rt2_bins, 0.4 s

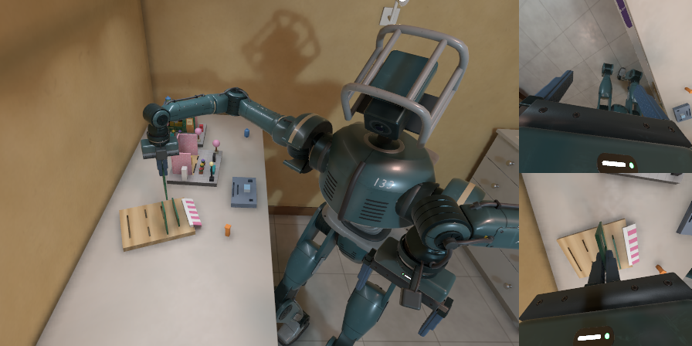R 339 -566 952, 1 0 -100, -89 46 -1, 4. L 360 211 1110, 0 0 -100, 0 -100 0, 110. Base. Camera 777 227 1624, -61 -51 -60, -68 72 7

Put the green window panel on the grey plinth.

0 67 96 161 128 127 105 255 128 128 128 128 128 128 0 128 128 128
